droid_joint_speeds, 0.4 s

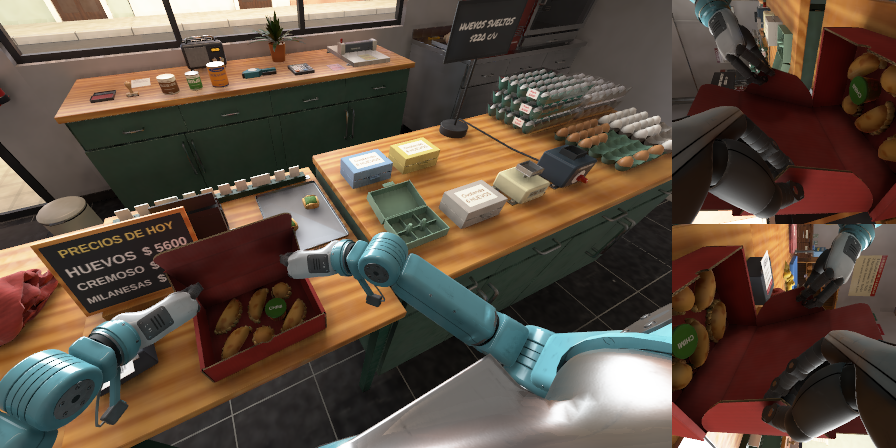R joints 7 27 -24 119 34 -46 -62, 463 -120 202, 75 -1 -66, 15 98 15, 0, tips 17 35 124, 23 47 124, 4 52 123. L joints 15 36 -35 118 34 -39 -51, 467 115 204, 75 -2 -66, -11 98 -15, 0, tips 14 -35 124, 20 -47 124, 4 -51 123. Torso joints 448. Base. Head -26 46. Camera 101 -35 686, 63 -30 -72, -43 -90 0

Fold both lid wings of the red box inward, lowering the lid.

[-0.49, 0.04, -0.12, -0.17, -0.37, 1.20, -0.41, 1.00, 0.000, 0.000, 0.000, 0.000, 0.000, 0.000, 0.000, 0.000, 0.000, -0.60, -0.11, 0.08, -0.15, -0.67, 1.02, -0.27, 1.00, 0.000, 0.000, 0.000, 0.000, 0.000, 0.000, 0.000, 0.000, 0.000, 0.000, 0.000, 0.000, 0.000, 0.00, 0.00]
